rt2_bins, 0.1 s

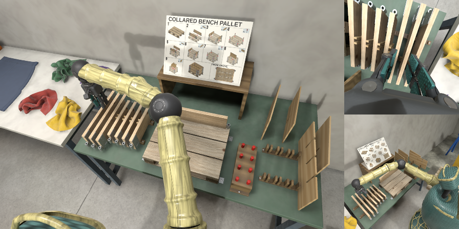R 819 228 239, -1 -1 -100, 35 94 -1, 34. Base. Camera 87 -257 1062, 60 9 -79, 1 -99 -11

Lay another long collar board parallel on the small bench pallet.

0 130 141 128 128 128 128 178 128 128 128
